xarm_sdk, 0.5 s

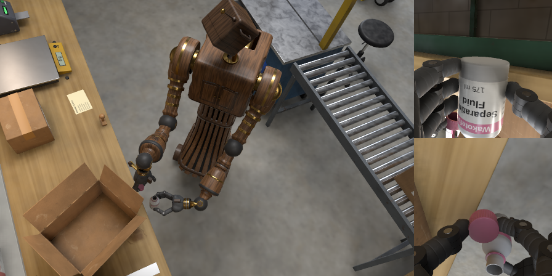R 670 -200 940, 19 -2 -98, -93 31 -19, 24, tips 0 -21 144, 23 79 145, 0 21 146, -23 79 145. L 689 -103 834, 30 -93 -20, 95 31 1, 44, tips 0 30 144, 23 -29 146, 0 -31 147, -23 -31 147. Camera 1238 115 2655, -49 -5 -87, -33 93 13
right.set_servo_cartesian([670.4, -199.9, 940.2, -169.3, 2.6, -107.9])
right.set_gripper_position(163)
right.move_thumb(0.0, -21.1, 144.1)
right.move_index(23.0, 79.2, 144.9)
right.move_middle(0.0, 20.8, 145.6)
right.move_ring(-23.0, 79.2, 144.9)
left.set_servo_cartesian([689.2, -103.1, 834.1, 176.4, 78.4, 104.3])
left.set_gripper_position(295)
left.move_thumb(0.0, 30.5, 144.1)
left.move_index(23.0, -29.2, 146.4)
left.move_middle(0.0, -31.0, 146.6)
left.move_ring(-23.0, -30.7, 146.6)

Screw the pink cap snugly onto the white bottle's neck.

right.set_servo_cartesian([683.6, -116.7, 955.7, -168.7, 1.9, -104.8])
right.set_gripper_position(63)
right.move_thumb(0.0, 3.0, 133.1)
right.move_index(23.0, 78.8, 145.1)
right.move_middle(0.0, -15.4, 126.6)
right.move_ring(-23.0, 78.8, 145.1)
left.set_servo_cartesian([689.0, -103.2, 834.6, 176.3, 78.4, 104.2])
left.set_gripper_position(198)
left.move_thumb(0.0, 0.9, 133.3)
left.move_index(23.0, -14.2, 142.4)
left.move_middle(0.0, -12.5, 142.3)
left.move_ring(-23.0, -11.8, 141.7)
